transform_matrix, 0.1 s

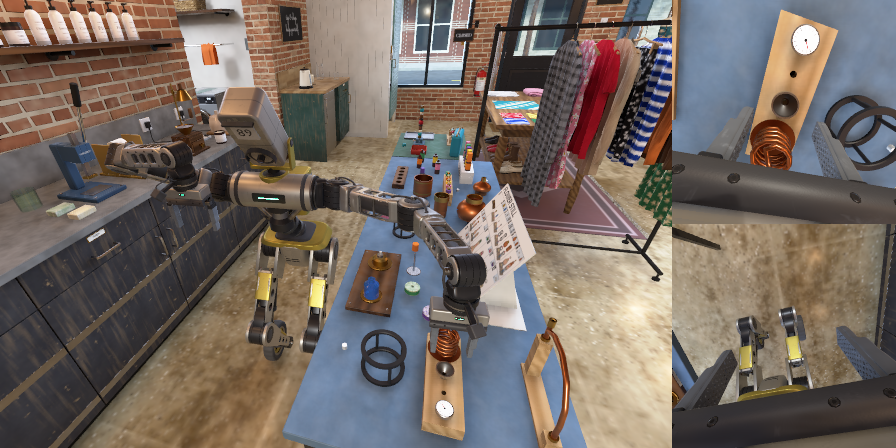R 315 -134 281, 0 0 -100, 0 -100 0, 110. L 494 574 134, 8 0 -100, 1 -100 0, 66. Base. Camera 1010 453 751, -83 -21 -51, -22 97 -4
right matrix: 1.000 -0.001 0.001 0.315 -0.001 -1.000 0.002 -0.134 0.001 -0.002 -1.000 0.281; gripper: 0.110
left matrix: 0.997 0.009 0.080 0.494 0.009 -1.000 -0.002 0.574 0.080 0.002 -0.997 0.134; gripper: 0.066
base: 0.000 0.000 0.000

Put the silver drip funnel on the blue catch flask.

left matrix: 0.997 0.009 0.080 0.493 0.009 -1.000 -0.002 0.573 0.080 0.003 -0.997 0.127
